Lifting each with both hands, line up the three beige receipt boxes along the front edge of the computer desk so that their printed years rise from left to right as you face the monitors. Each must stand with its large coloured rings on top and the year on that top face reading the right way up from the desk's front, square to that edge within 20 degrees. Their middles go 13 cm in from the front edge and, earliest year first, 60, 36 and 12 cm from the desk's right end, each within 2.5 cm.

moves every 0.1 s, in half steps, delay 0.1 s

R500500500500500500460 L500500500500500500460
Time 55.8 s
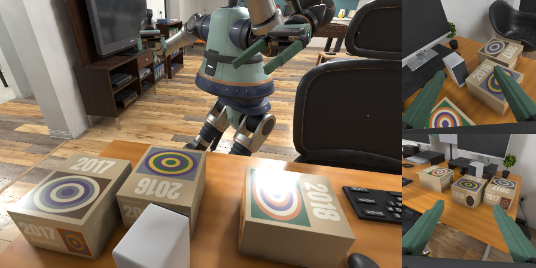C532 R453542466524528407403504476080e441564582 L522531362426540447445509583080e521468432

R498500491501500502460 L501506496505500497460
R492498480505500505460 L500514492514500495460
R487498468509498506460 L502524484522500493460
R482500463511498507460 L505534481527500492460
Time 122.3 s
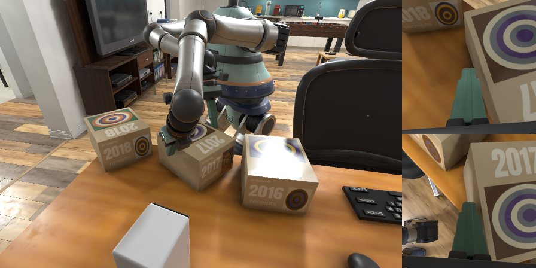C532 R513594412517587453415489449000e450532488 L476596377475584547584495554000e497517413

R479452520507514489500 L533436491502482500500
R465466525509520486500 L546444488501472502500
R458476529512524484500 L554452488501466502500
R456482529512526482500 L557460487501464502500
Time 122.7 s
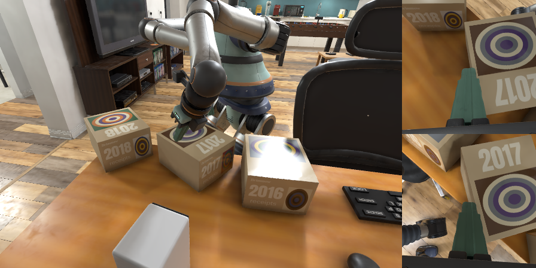C532 R507584417518588456409498459000e445527492 L484583375466584543574495567000e499507415

R457486525510524482500 L556468489503464503500
R456490521510524482500 L556476489503464503500
R455492518512524482500 L554480490501464502500
R456496514512526482500 L550486489501464502500
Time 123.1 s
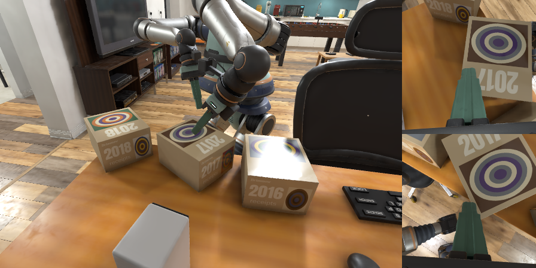C532 R498581422522589459404513477000e438527500 L496576373454582533553495585000e502500415

R454498512512526482500 L547490491501464502500
R457502508512524482500 L545498492502464500500
R458504504512524482500 L541504493502464500500
R459508499510526482500 L538510495501464502500
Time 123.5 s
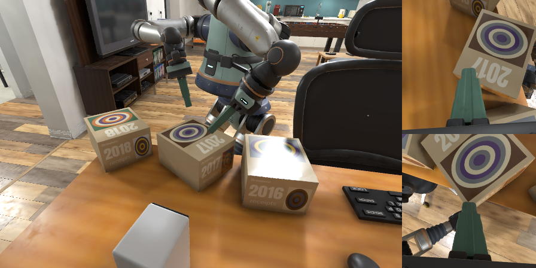C532 R488581424527589463404528497000e433529506 L506575371445581520528495596000e505496414

R462510495510526482500 L536516494501464502500
R464512494512526482500 L532522495501462502500
R467516490512524482500 L526528496501464502500
R470518487510524484500 L519532498501466502500
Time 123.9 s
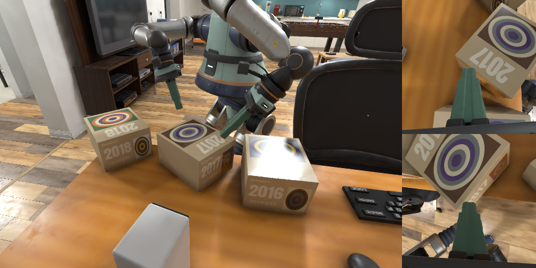C532 R480583423532588465410540518000e431533509 L513578370440580505500494600000e506495412

R473520483509522486500 L515534499501468502500
R479518483509520488500 L510534500502472500500
R485516484507516487500 L506532501500476500500
R491514488506514491500 L501528502500480502500
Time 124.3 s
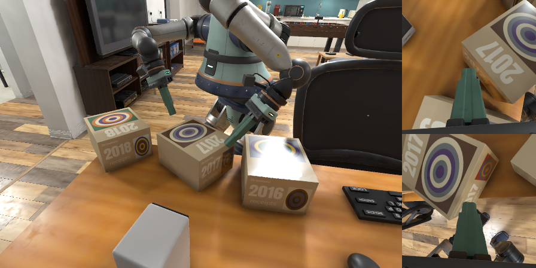C532 R475587420536587466419547535000e432536509 L516586369439579492478493597000e506498410

R494512490504510493500 L500522502500484502500
R497506493503506497500 L500512500
hold
hold
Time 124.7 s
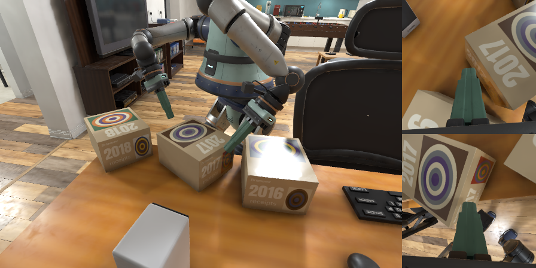C532 R474589418538586467424550541000e433539507 L516589370440578486469493595000e505500410

L500500500
R498504500 L500502500500498500500
R497518497498496500500 L501514502502494500500
R495534497498492500500 L503530503502492500500
R497544497 L504542501
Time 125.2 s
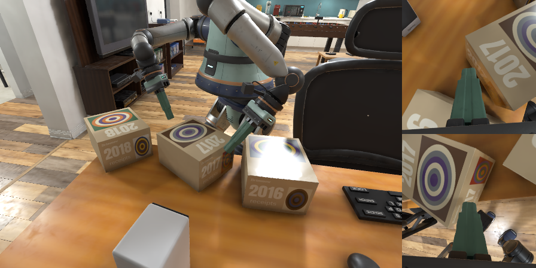C532 R473590417539586467423550540000e433539507 L516591370440578485467493594000e505500410

R499546498500498500500 L500546502
R502536499 L498536501
R505522497 L495522505
R511512488 L487510511
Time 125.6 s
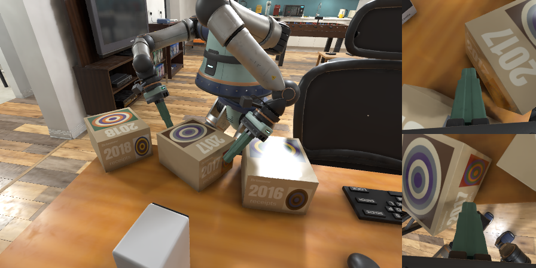C532 R473599417540586467423550538000e435544507 L516599370440579484465492593000e505506407

R517504479 L481502518
R519500480 L481500518
R516498485 L484500517
R513498489 L487498513
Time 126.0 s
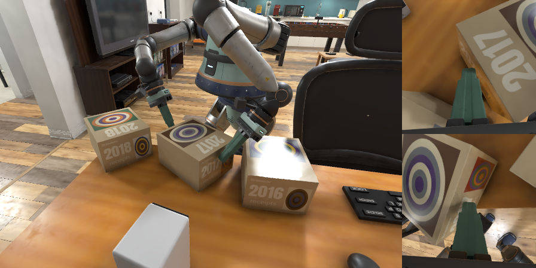C532 R476601414540586468423550538000e437545503 L513601374440579484465492593000e502506410

R513496487 L485496513
R513486489 L487486511
R512472491 L489474510
R514456491 L489464510
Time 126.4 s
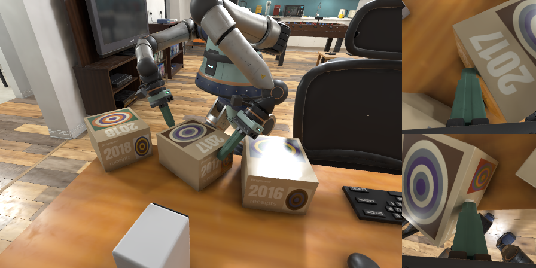C532 R477601413538587469422549539000e438544501 L512600375442579482463494593000e501505413

R514454491 L489460510
R514466491 L489474510
L489490510
hold
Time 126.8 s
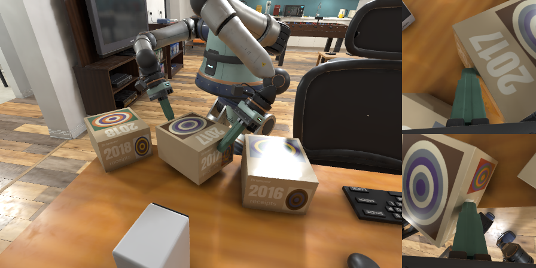C532 R477594412538587469422548540000e438541501 L512593375442579482463494593000e501500416

hold
R517484490 L487490511
R522470487 L484476515
R524456483495500497500 L480466516503506503500
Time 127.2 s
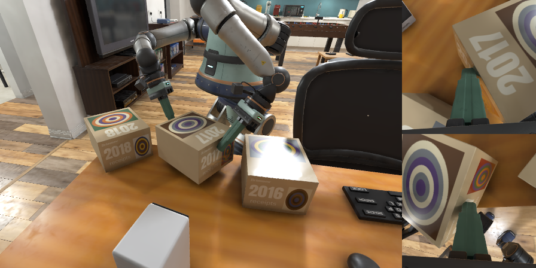C532 R477593412538587469422548540000e438540501 L512592375442579482463494593000e501500417

R528450484493504494500 L478462513503510503500
R532456485493510494500 L475468511503518503500
R537470484493516494500 L470480505503524505500
R539482484493518494500 L467492500505528505500
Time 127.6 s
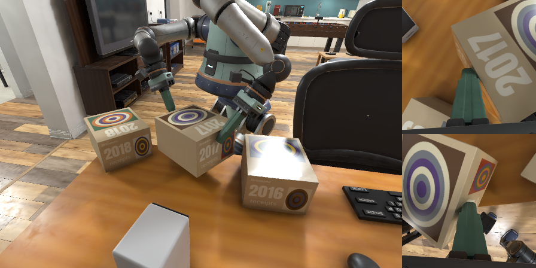C532 R478586412535588467424547545000e437536500 L510584373442580484468496594000e501495421

R539486484491520494500 L467500500505530503500
R539486484491520494500 L469502503505530503500
R537486484491520494500 L470502503505528503500
R538486480489520493500 L470502503505528503500
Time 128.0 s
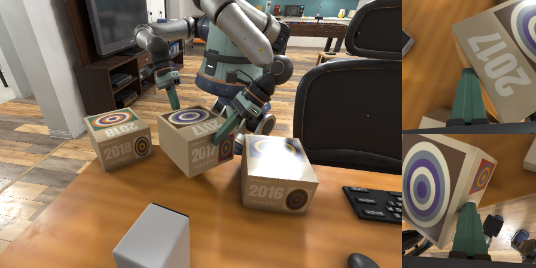C532 R482586412528588462433547557000e437534501 L506584369441580493483497599000e501497418

R536488480489520493500 L470502507505528503500
R534488479491520494500 L469502509507528504500
R532486479491520494500 L471504510507530504500
R532486477489520495500 L473504510507530504500
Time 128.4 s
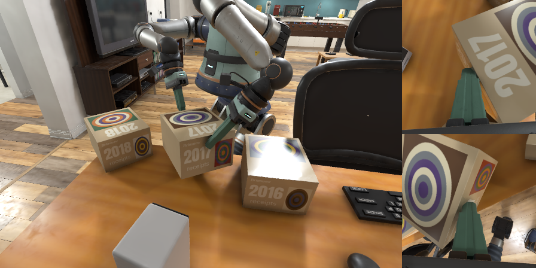C532 R486586412522587457443548567000e437532500 L503584365440580501499497600000e502499415

R528486476489520495500 L473504512505528503500
R529486474489520495500 L473504512506528501500
R527486473490520498500 L473504512508530502500
R525486471490522498500 L474504514508530502500
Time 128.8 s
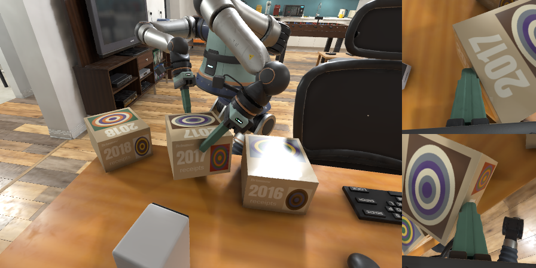C532 R490586411515587453455549575000e439530498 L499584362442581510515498599000e503501412

R525488471490522498500 L476504515508530502500
R524488469488524497500 L474502516508530502500
R522488466488526499500 L474504516506532499500
R520490466490528500500 L474506516506534499500
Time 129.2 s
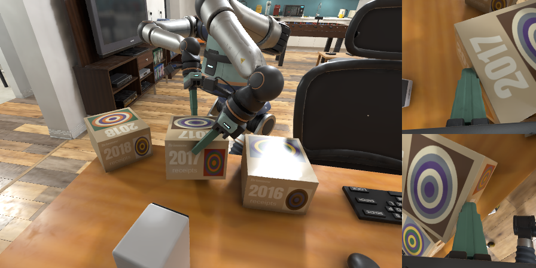C532 R495586409507587451469549581000e443529493 L494584360444581520532499595000e504504408

R519492463490530500500 L476510517508536500500
R513512464490526500500 L481528518508530500500
R506540466489518502500 L489556520506524499500
R496554472489510502500 L495568521
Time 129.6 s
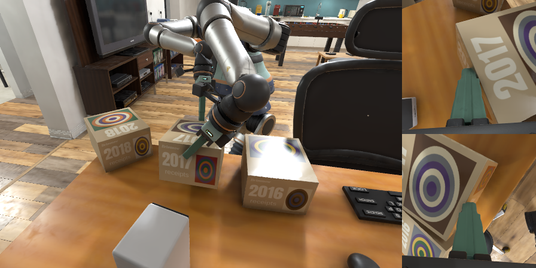C532 R501590406498586450485550586000e450530487 L489587358449581529549500587000e505509405

R491546477 L501562523
R488534481 L505548524509506498500
R489538485 L508540527
R487536485 L508534529511508496500
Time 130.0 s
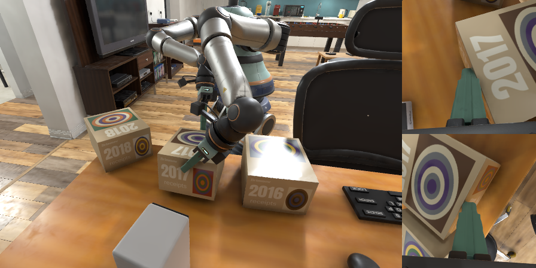C532 R501597405496584446487553584000e452536486 L488597357448581529551502586000e506516402

L505524530
hold
hold
hold
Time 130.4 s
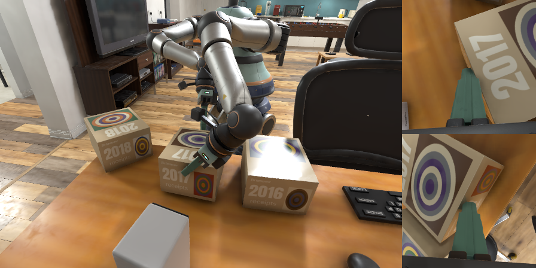C532 R501599405497584446487554583000e452537487 L488600357449581530551501586000e506518401

R487512487 L506504528
R487502487 L504496528
R484496488 L502494527
R480496489 L499498529
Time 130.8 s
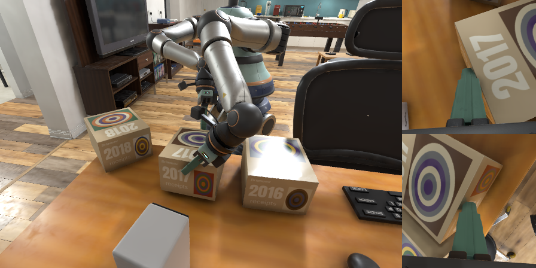C532 R502599406497585447487552584000e452537486 L488598358449581530552500586000e506517401

R478496489 L498500528
R476496488 L495502530
R478500487 L498508528
R481510485 L500518525
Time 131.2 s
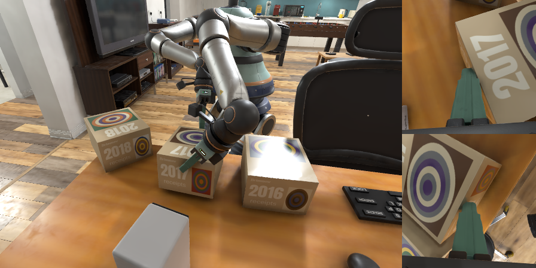C532 R500599407497585448487551585000e451537487 L487598359449581530552500586000e505516403

R483514484 L505520524
L504516526
R485514486
hold
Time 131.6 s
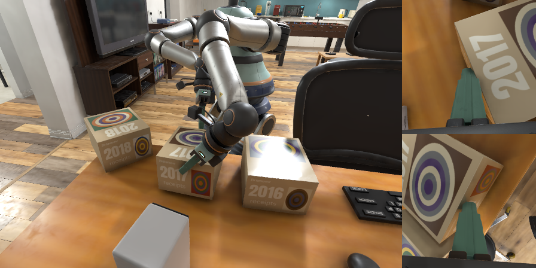C532 R500599407497584446487553584000e451538488 L487599359449581530552501586000e505517402

hold
R491504510 L498508500504502499500
R499492531500500500500 L492502473502500500500
R504466528 L491468467498500500500
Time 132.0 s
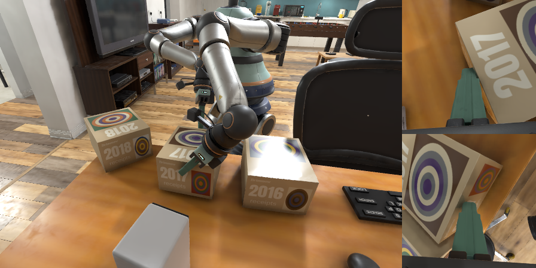C532 R499599409496584446487553584000e450538489 L486601358449580530551500586000e505518402

R502440519 L496442481500500498500
R483430512500498502500 L490436500504496499500
R462434514501496506500e475450519 L483446512509492498500
R438442520504494509500 L472460522511488496500
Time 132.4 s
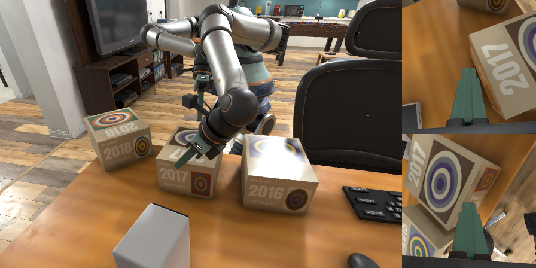C532 R497587413496584446485553583000e446532491 L484589355449580530549499587000e507514401

R420450526506494512500 L464472531515486495500
R407460528505494514500 L459482536518484494500
R405468529503492513500 L457486535516484493500
R402474531503492513500 L455488535515484495500
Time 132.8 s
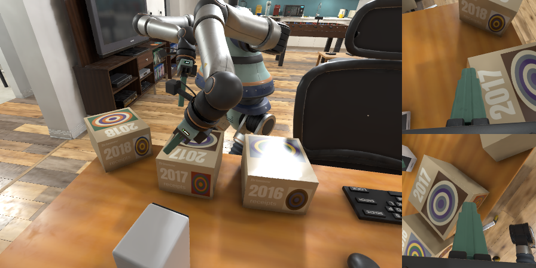C532 R479577418491585448476549584000e437523500 L476583361448579534539487591000e504510406

R402482531506494512500 L455492535515484495500
R402490531506494512500 L455496535515484495500
R400494532503494513500 L454498539515486495500
R400500532503494513500 L454500539515486495500
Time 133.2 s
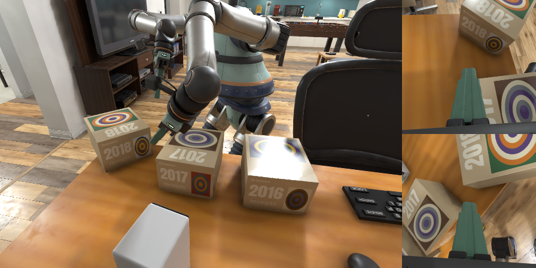C532 R458573425486585450468544584000e429520514 L466582369447577536527475593000e500508412

R402504531506494512500e481494555 L454502537514484495500
R402512531506494512500 L455506535514484495500
R402516531503492513500 L457508535515486495500
R402524531503492513500 L457512535515486495500
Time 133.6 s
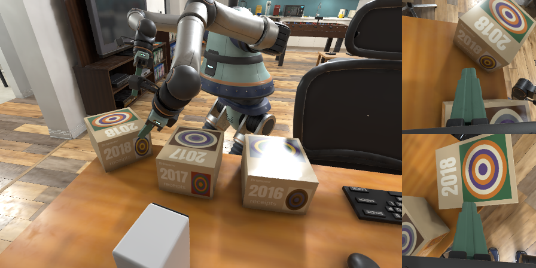C532 R437575431481585451460538583000e424520526 L456583377446575538515464592000e497508418

R404528531503494513500 L457516535515484495500
R411532528504494511500 L459516534515484497500
R418534526504494511500 L462518530515486497500
R431534523504494511500 L470518524511488496500
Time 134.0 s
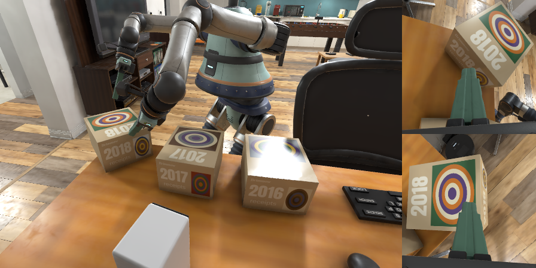C532 R417581437476585452452533581000e422524536 L447586385444572541504453588000e494510422

R446534518504496509500e498506516 L475518521509490496500
R458528513502496509500 L480514516509492496500
R467522511 L485512511509492498500
R480516508501498504500 L492508506
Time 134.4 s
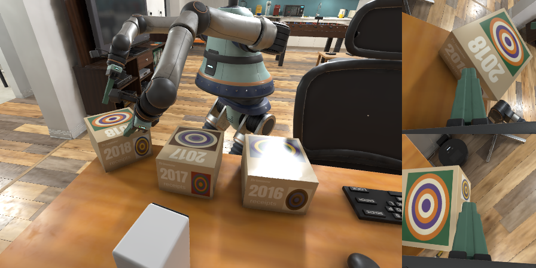C532 R405587441473584453447528580000e421526540 L442589389443571542496446584000e493513424

hold
hold
hold
R502502499 L500502498
R505516497500502498500 L505514497
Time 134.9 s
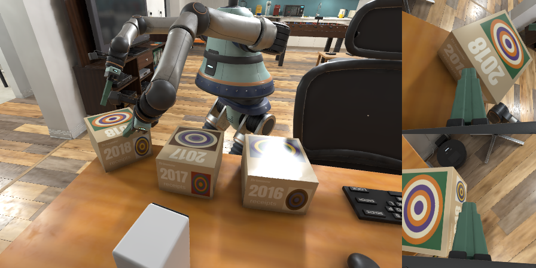C532 R404589441472584453446527580000e421527540 L441590389443570542495446584000e493513424

R508534494 L509528498498502500500
R503546495 L507540497
R502548499 L502544499
R502536499 L500536502
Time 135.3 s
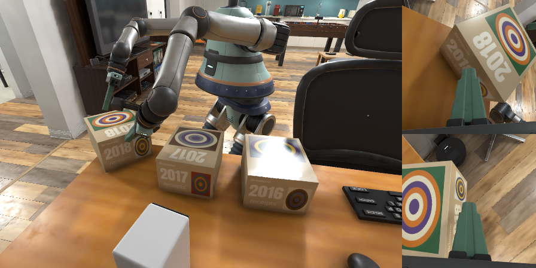C532 R405595440472584454447527581000e421530538 L442595389443571542495446584000e493516422

R503522495 L494522507
R509510486 L488510516
R515504479 L484504523
R515500479 L485500521
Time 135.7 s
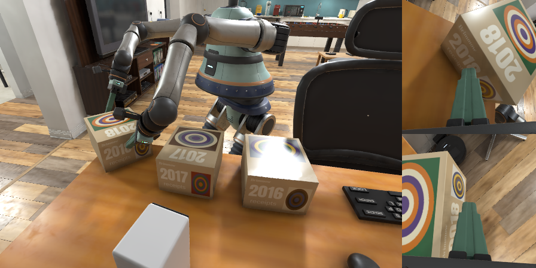C532 R406601439472584453447527581000e422534536 L441601390443571542496446584000e492520422

R512498482 L488498516
R510498484 L491498514
R508498485 L491496514
R509486486 L490486516
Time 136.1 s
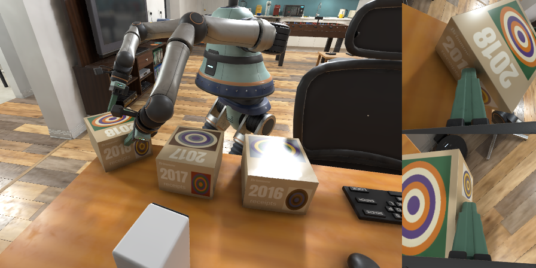C532 R408601436471584454448526581000e422534533 L439601393443571541495447584000e491519425

R511474486 L491474514
R512456484 L491460514501502502500
R512452484 L490456516
R512464484 L491470514
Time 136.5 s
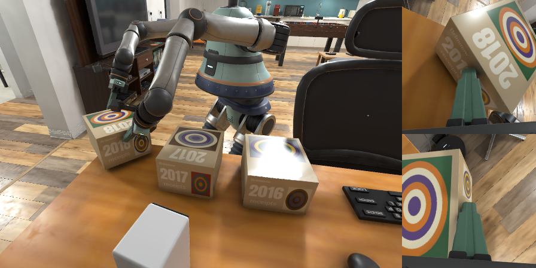C532 R408597435471585456448525582000e422532532 L439597394443572540494447585000e491516428

L492488515
hold
hold
R513488487 L490494516
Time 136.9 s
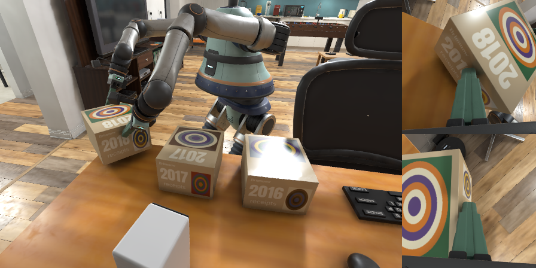C532 R408594435471585456448525582000e422530532 L439593394443572540494447585000e491514429

R517476479 L487482520
R522462474495500497500 L484468523501504502500
R530454470493502496500 L483460519498510501500
R536452467493506496500 L480460514496514501500
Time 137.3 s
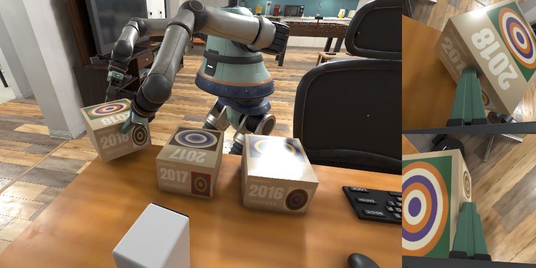C532 R408590434470585457450524583000e422529531 L438589394443573539493449586000e491512430

R546464463491512496500 L478472505490518498500
R551476459489516495500 L480484499486524497500
R555484459487518495500 L481492493484526498500
R555486459487518495500 L481498492484528498500
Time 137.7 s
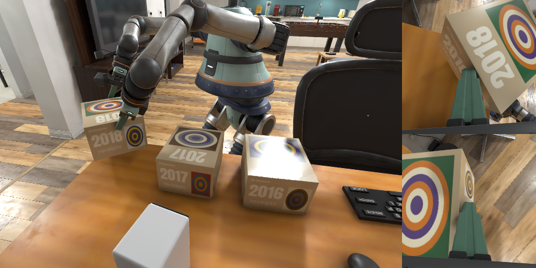C532 R413586432465585461462525589000e424527527 L437584388451580535500460591000e492510429

R555488459485520494500 L482500490482528500500
R555488457484522496500 L480500487481528502500
R555488457484524496500 L480500487479528503500
R556488456484524496500 L483500486479528503500
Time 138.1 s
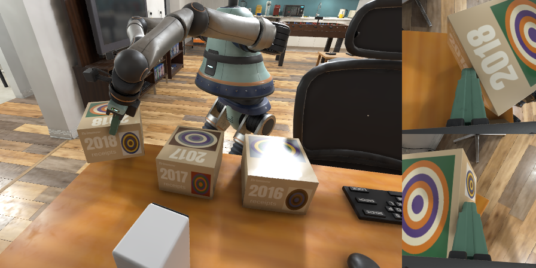C532 R422586428458584464480529593000e426527519 L436584380458587528514476596000e492513425

R554488455484526498500 L483498486478530505500
R554488453484528498500 L481500485476530507500
R553490451484528498500 L483502486477528509500
R550498452485528501500 L482508488479528510500
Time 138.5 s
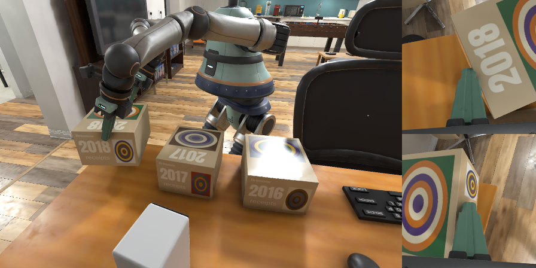C532 R432586423451582471501534594000e432529507 L433583371460590515531498595000e493516423

R539524458487522501500 L487534493486524507500
R524548467487514501500 L491560504493518504500
R510552474 L492566515499512504500
R505544479 L495556521
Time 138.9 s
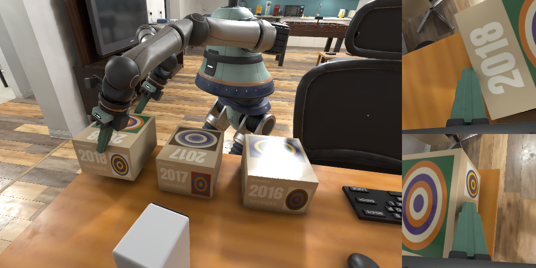C532 R439595418447581476516537591000e440534497 L431591366458590509543512590000e493520421

R500526482 L498542524
R498514481 L500530527
R498502481 L500518527
hold
